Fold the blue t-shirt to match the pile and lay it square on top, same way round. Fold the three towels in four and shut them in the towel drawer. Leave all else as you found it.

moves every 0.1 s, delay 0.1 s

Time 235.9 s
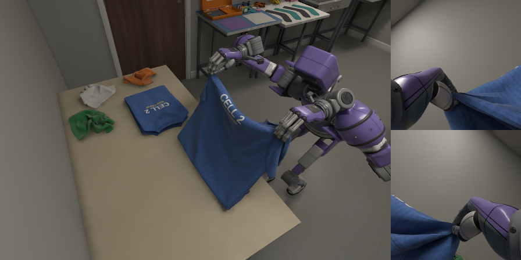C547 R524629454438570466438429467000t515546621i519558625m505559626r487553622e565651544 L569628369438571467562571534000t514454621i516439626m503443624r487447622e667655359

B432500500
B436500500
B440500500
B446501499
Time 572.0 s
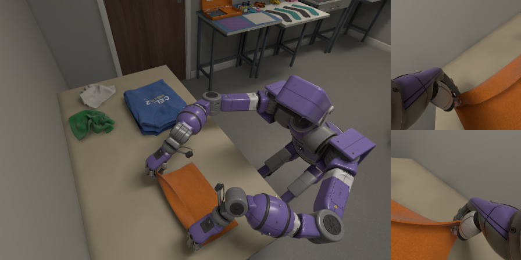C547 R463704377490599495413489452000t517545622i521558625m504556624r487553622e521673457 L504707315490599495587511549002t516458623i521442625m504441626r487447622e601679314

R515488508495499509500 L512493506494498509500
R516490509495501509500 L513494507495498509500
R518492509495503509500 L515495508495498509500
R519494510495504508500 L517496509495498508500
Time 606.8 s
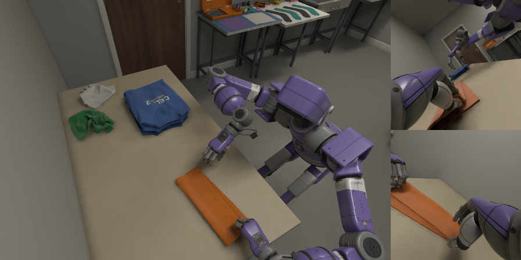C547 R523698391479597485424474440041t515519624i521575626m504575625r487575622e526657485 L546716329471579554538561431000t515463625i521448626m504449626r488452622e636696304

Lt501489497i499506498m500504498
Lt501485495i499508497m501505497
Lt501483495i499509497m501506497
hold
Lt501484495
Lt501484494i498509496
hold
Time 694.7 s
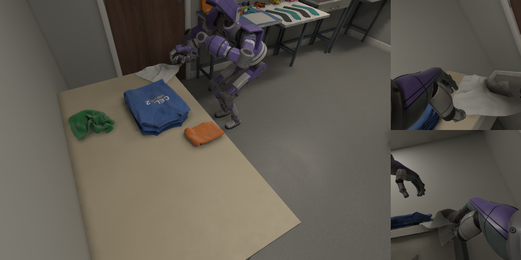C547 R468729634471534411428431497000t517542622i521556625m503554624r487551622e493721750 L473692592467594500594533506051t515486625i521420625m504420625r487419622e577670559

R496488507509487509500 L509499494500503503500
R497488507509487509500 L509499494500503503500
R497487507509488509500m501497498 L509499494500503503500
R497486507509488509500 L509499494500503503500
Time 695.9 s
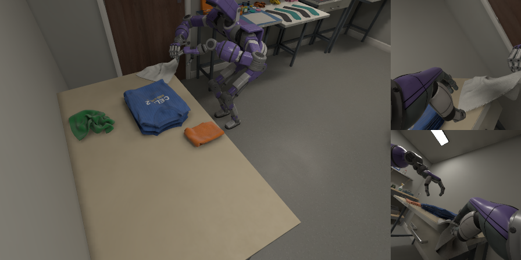C547 R466714642496562421473423441000t517543622i520556625m504553624r487551622e490697766 L484691585455589504589545495051t515486625i521420625m504420625r487419622e595673556

R496484504509489508500e501515493 L509499495500503503500
R497483503509488509500 L509500495500503503500
R498482503509491508500 L509501494500503503500
R499481502509497505500 L509501494500504503500
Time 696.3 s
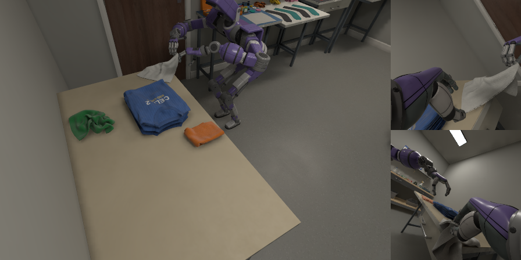C547 R465708644500571430493430429000t517543622i520556625m504553624r487551622e491704763 L487691583451587506587549491051t515486625i521420625m504420625r487419622e601674556

R500478502510504502500 L510501494500505503500
R501475502510509500500 L511501493501505504500
R500471502509513498500 L511502493501505504500
R499466501509515498500 L511502492501506504500
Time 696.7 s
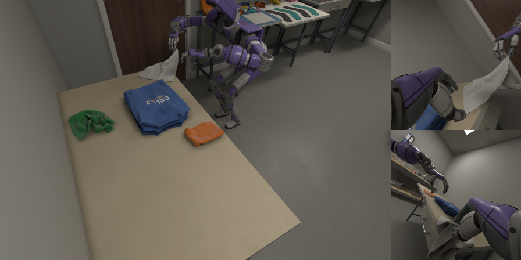C547 R465701645495579439491439421000t517543622i520556625m504553624r487551622e487695763 L490691581448585509584553486051t515486625i521420625m504420625r487419622e607675557

R499462500509516498500 L510502494501506504500
R499460500509516498500i500487495 L509502494501506504500
R500460501509515498500 L508502496501505504500
R500459501509515498500 L507503498501506505500
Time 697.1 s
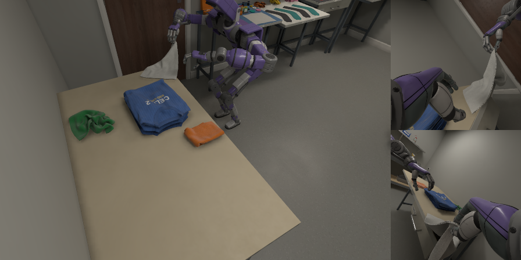C547 R464684646484587454469451418000t517543622i520556625m504554624r487551622e482687757 L495692578444581515579558480051t515486625i521420625m504420625r487419622e613677558

R500460501507516497500e486470473 L506504500501507504500
R500459502505516497500 L505504500501507503500
R500458503504516498500 L504505501501508503500
R500458503504515498500 L503506501501508503500
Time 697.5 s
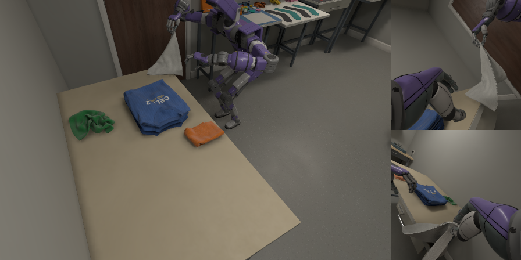C547 R463670647480591464452459422000t517543622i521556625m504554624r487551622e476676746 L497693578441578521574562474051t515486625i521420625m504420625r487419622e616678559

R501459503503514498500 L503506501501507503500
R501466503503512498500 L502505501501506502500
R501473503502510499500 L502504501501505502500
R501480501502507499500 L501504500501504502500
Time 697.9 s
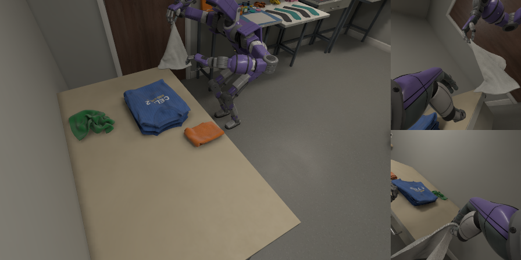C547 R464653649476594474435465433000t517543622i521556625m504554624r487551622e474664736 L498695579441575528568566468051t515486625i521420625m504420625r487419622e615680559

R500488501501504500500
R500495500 L500501500
hold
R500500500
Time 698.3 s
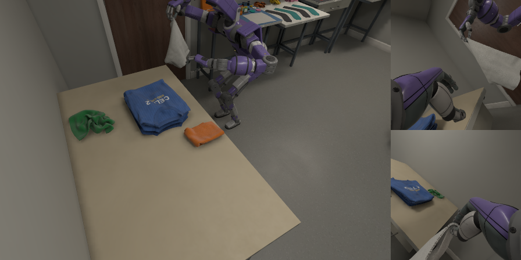C547 R464648649475594476432466436000t517543622i521556625m504554624r487551622e474659733 L498696579440574530566567467051t515486625i521420625m504420625r487419622e615680559

hold
hold
hold
hold
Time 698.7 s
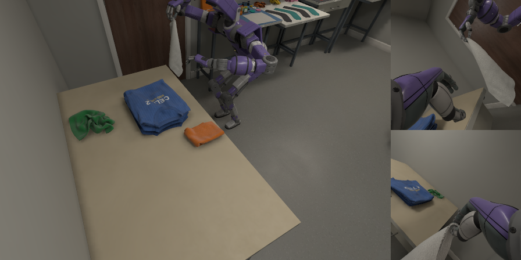C547 R464648649475594476432465435000t517543622i521556625m504554624r487551622e474659733 L498696579440574530566567467051t515486625i521420625m504420625r487419622e615680559

hold
hold
hold
hold
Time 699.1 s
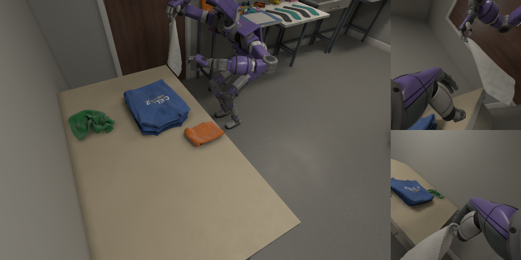C547 R464648649475594476432465435000t517543622i521556625m504554624r487551622e474659733 L498696579440574530566567467051t515486625i521420625m504420625r487419622e615680559

hold
hold
hold
hold
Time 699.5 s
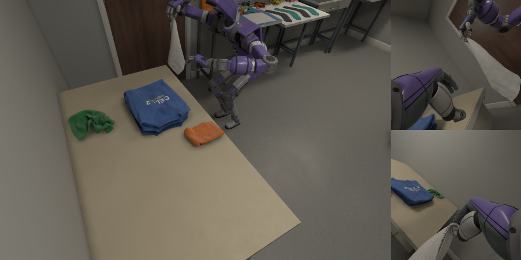C547 R464648649475594476432465435000t517543622i521556625m504554624r487551622e474659733 L498696579440574530566567467051t515486625i521420625m504420625r487419622e615680559

hold
hold
hold
hold
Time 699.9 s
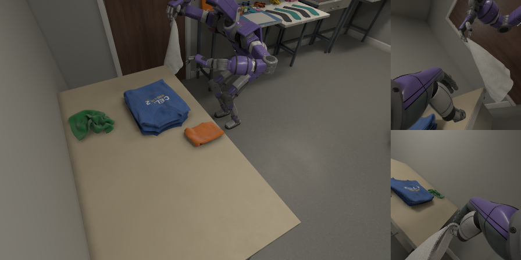C547 R464648649475594476432465435000t517543622i521556625m504554624r487551622e474659733 L498696579440574530566567467051t515486625i521420625m504420625r487419622e615680559

hold
hold
hold
hold
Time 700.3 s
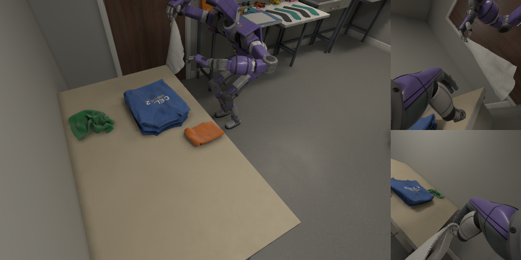C547 R464648649475594476432465435000t517543622i521556625m504554624r487551622e474659733 L498696579440574530566567467051t515486625i521420625m504420625r487419622e615680559

hold
hold
hold
hold
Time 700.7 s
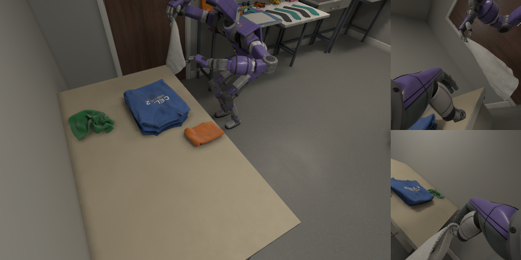C547 R464648649475594476432465435000t517543622i521556625m504554624r487551622e474659733 L498696579440574530566567467051t515486625i521420625m504420625r487419622e615680559

hold
hold
hold
hold
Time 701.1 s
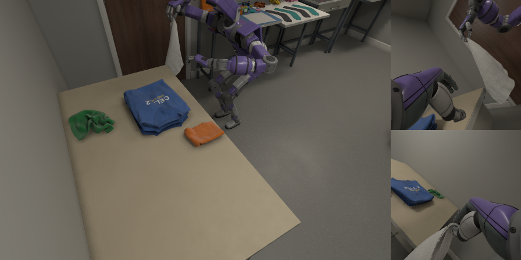C547 R464648649475594476432465435000t517543622i521556625m504554624r487551622e474659733 L498696579440574530566567467051t515486625i521420625m504420625r487419622e615680559

hold
hold
hold
hold
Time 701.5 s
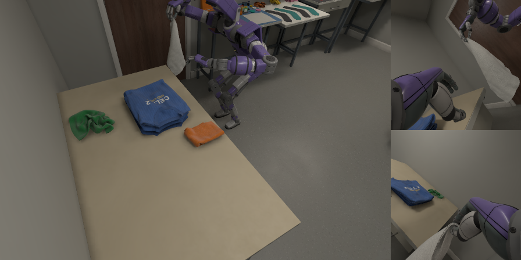C547 R464648649475594476432465435000t517543622i521556625m504554624r487551622e474659733 L498696579440574530566567467051t515486625i521420625m504420625r487419622e615680559

hold
hold
hold
hold
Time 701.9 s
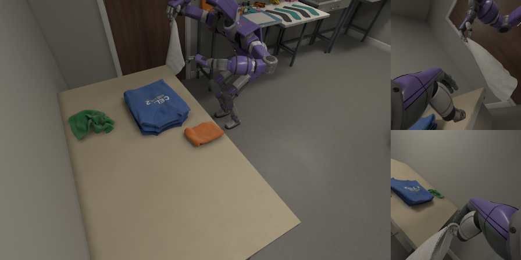C547 R464648649475594476432465435000t517543622i521556625m504554624r487551622e474659733 L498696579440574530566567467051t515486625i521420625m504420625r487419622e615680559

hold
hold
hold
hold
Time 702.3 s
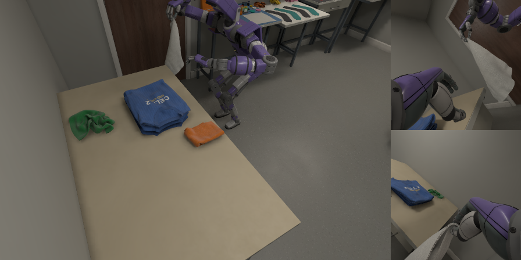C547 R464648649475594476432465435000t517543622i521556625m504554624r487551622e474659733 L498696579440574530566567467051t515486625i521420625m504420625r487419622e615680559

hold
hold
hold
hold
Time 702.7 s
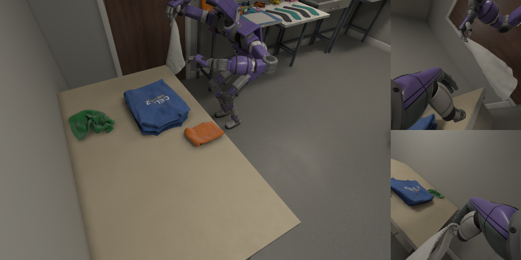C547 R464648649475594476432465435000t517543622i521556625m504554624r487551622e474659733 L498696579440574530566567467051t515486625i521420625m504420625r487419622e615680559

hold
hold
hold
hold
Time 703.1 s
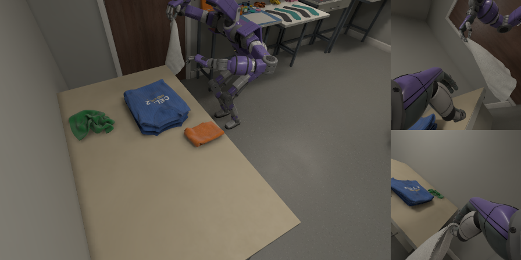C547 R464648649475594476432465435000t517543622i521556625m504554624r487551622e474659733 L498696579440574530566567467051t515486625i521420625m504420625r487419622e615680559

hold
hold
hold
hold
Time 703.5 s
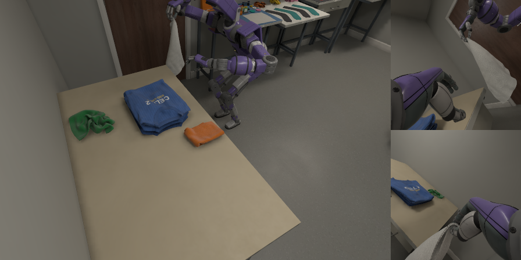C547 R464648649475594476432465435000t517543622i521556625m504554624r487551622e474659733 L498696579440574530566567467051t515486625i521420625m504420625r487419622e615680559

hold
hold
hold
hold
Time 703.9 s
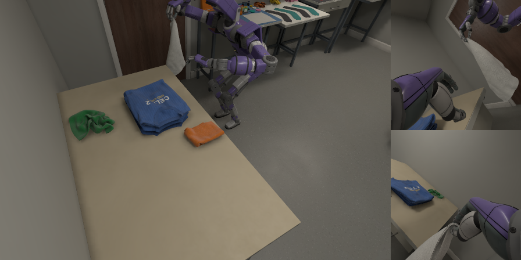C547 R464648649475594476432465435000t517543622i521556625m504554624r487551622e474659733 L498696579440574530566567467051t515486625i521420625m504420625r487419622e615680559

hold
hold
hold
hold
